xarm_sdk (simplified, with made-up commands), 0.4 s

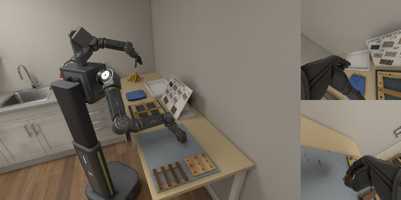R 165 -645 915, 0 0 -100, 8 -100 0, 9, tips 13 28 104, 19 51 105, 6 49 105, -9 35 47, -18 35 43. L 550 -91 1277, 0 0 -100, -100 0 0, 81, tips 13 10 103, 18 -89 104, 3 -90 105, -11 -90 102, -24 -88 86. Base. Camera -592 -925 1682, 73 48 -48, 50 -86 -8
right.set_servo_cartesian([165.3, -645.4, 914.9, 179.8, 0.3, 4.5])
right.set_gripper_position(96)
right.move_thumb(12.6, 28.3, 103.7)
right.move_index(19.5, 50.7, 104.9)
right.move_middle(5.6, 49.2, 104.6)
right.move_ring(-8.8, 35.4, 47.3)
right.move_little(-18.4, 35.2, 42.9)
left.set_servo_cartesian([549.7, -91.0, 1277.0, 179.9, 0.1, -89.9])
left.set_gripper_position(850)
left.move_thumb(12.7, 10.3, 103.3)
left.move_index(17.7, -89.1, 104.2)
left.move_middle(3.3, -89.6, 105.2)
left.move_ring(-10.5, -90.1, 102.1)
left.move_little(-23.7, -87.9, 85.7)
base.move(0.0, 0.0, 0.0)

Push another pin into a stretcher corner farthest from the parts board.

right.set_servo_cartesian([255.2, -558.3, 916.0, 180.0, 0.0, 20.9])
right.set_gripper_position(0)
right.move_thumb(13.0, 38.2, 100.8)
right.move_index(18.5, 45.7, 103.1)
right.move_middle(4.9, 45.0, 102.8)
right.move_ring(-9.0, 35.5, 47.1)
right.move_little(-18.1, 35.2, 43.0)
left.set_servo_cartesian([549.8, -91.5, 1276.8, 179.8, 0.1, -89.9])
base.move(-0.1, -0.1, 0.0)
